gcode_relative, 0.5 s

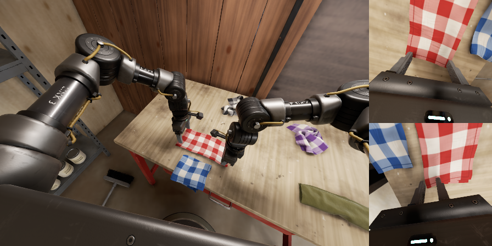R 424 -110 864, 2 6 -100, 98 -21 0, 28. L 531 91 862, -3 -12 -99, -98 21 0, 87. Base. Camera 125 14 1445, 63 12 -77, 18 -98 0

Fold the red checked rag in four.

T1 G91 G1 X37.5 Y9.0 Z18.9 A0.2 B-0.2 C15.2 S52.2
T2 G91 G1 X-24.1 Y-14.8 Z21.1 A1.8 B0.1 C15.1 S83.6
